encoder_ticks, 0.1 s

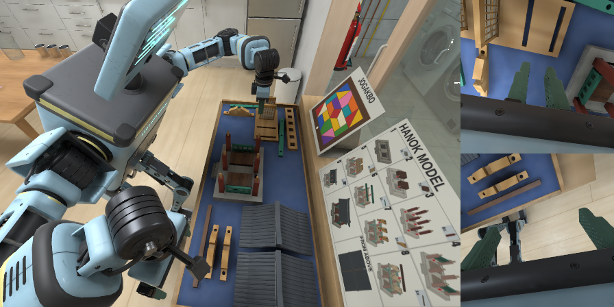R joints 147 73 -91 118 109 -107 49, 402 -363 1030, 0 1 -100, -1 -100 -1, 110. L joints 127 58 -85 112 97 -98 63, 478 286 949, 1 0 -100, 14 -99 1, 22. Torso joints 351. Base. Camera 549 -438 1506, -18 62 -76, 96 27 -1
3722,2879,1015,3396,3287,830,2603,110,3498,2703,1083,3317,3149,933,2761,22,351,0,0,2048

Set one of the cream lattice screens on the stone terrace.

3718,2880,1012,3397,3284,834,2603,110,3505,2747,1081,3267,3142,918,2668,22,354,0,0,2048
